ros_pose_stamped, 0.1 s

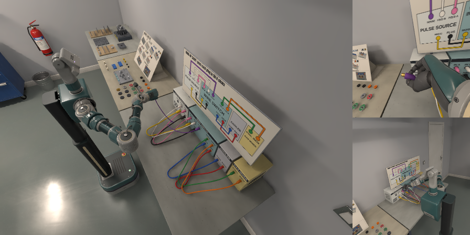R 519 -55 1151, 23 75 -62, 97 -16 16, 5, tips 14 33 124, 16 61 126, 7 45 62, -10 43 56, -22 42 51. Base. Camera 209 -992 1979, 32 57 -76, 88 -48 1
pose: {position: {x: 0.5191, y: -0.0550, z: 1.1508}, orientation: {x: -0.664, y: -0.609, z: -0.373, w: 0.221}}
gripper: {position: 0.0047}
thumb: {thumb_x: 0.0137, thumb_y: 0.0332, thumb_z: 0.1237}
index: {index_x: 0.0159, index_y: 0.0606, index_z: 0.1257}
middle: {middle_x: 0.0067, middle_y: 0.0451, middle_z: 0.0625}
ring: {ring_x: -0.0104, ring_y: 0.0432, ring_z: 0.0560}
little: {little_x: -0.0221, little_y: 0.0416, little_z: 0.0512}
base: {forward: 0.0000, left: 0.0000, turn_left: 0.000}

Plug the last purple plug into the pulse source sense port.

pose: {position: {x: 0.5429, y: -0.0447, z: 1.1102}, orientation: {x: -0.704, y: -0.590, z: -0.372, w: 0.132}}
gripper: {position: 0.0000}
thumb: {thumb_x: 0.0231, thumb_y: 0.0723, thumb_z: 0.1036}
index: {index_x: 0.0239, index_y: 0.0201, index_z: 0.1024}
middle: {middle_x: 0.0066, middle_y: 0.0451, middle_z: 0.0624}
ring: {ring_x: -0.0107, ring_y: 0.0427, ring_z: 0.0555}
little: {little_x: -0.0214, little_y: 0.0408, little_z: 0.0519}
base: {forward: 0.0002, left: 0.0000, turn_left: 0.000}
